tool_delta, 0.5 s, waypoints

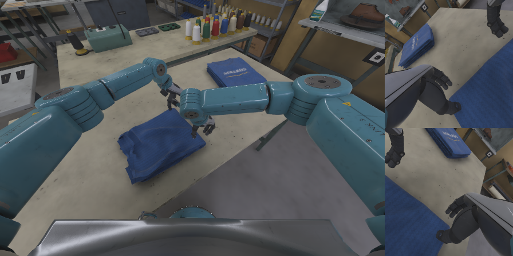R 35 467 306, -20 97 -13, 81 24 54, 47, tips 15 16 124, 21 78 125, 4 78 126. L -84 468 469, -20 97 -13, -81 -24 -54, 46, tips 15 -16 125, 21 -78 126, 4 -78 126. Base. Head 0 54. Camera 531, 0 81 58, 100 0 0

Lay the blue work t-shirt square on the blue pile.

R499505544500500501501t500500500i500501500m500500500 L501496543500500501501t500500500i500500500m500500500 B500500500 E500500
